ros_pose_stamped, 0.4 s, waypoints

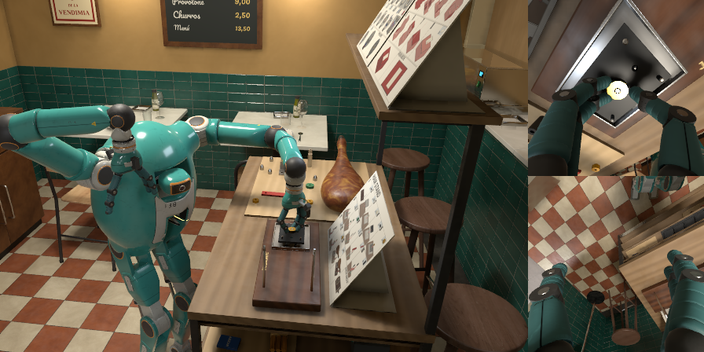R 300 -320 1194, 0 0 -100, 0 100 0, 126, tips 0 -75 146, 12 74 147, -12 74 147. L 551 154 953, 0 0 -100, -37 -93 0, 21, tips 0 26 143, 12 -14 148, -12 -12 147. Base. Camera 1212 -988 1767, -51 75 -42, 82 57 1
right_pose: {position: {x: 0.3001, y: -0.3198, z: 1.1942}, orientation: {x: -0.001, y: 1.000, z: -0.002, w: 0.001}}
right_gripper: {position: 0.1261}
right_thumb: {thumb_x: 0.0000, thumb_y: -0.0749, thumb_z: 0.1456}
right_index: {index_x: 0.0115, index_y: 0.0736, index_z: 0.1467}
right_middle: {middle_x: -0.0115, middle_y: 0.0736, middle_z: 0.1467}
left_pose: {position: {x: 0.5513, y: 0.1535, z: 0.9528}, orientation: {x: 0.982, y: -0.190, z: 0.000, w: 0.000}}
left_gripper: {position: 0.0212}
left_thumb: {thumb_x: 0.0000, thumb_y: 0.0256, thumb_z: 0.1430}
left_index: {index_x: 0.0115, index_y: -0.0139, index_z: 0.1477}
left_middle: {middle_x: -0.0115, middle_y: -0.0115, middle_z: 0.1472}
base: {forward: 0.0000, left: 0.0000, turn_left: 0.000}

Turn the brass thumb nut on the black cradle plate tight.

right_pose: {position: {x: 0.3007, y: -0.3208, z: 1.1939}, orientation: {x: -0.001, y: 1.000, z: -0.002, w: 0.000}}
left_pose: {position: {x: 0.5523, y: 0.1489, z: 0.9523}, orientation: {x: 0.981, y: -0.195, z: 0.001, w: 0.004}}
left_gripper: {position: 0.0455}
left_thumb: {thumb_x: 0.0000, thumb_y: 0.0333, thumb_z: 0.1445}
left_index: {index_x: 0.0115, index_y: -0.0303, index_z: 0.1458}
left_middle: {middle_x: -0.0115, middle_y: -0.0313, middle_z: 0.1456}
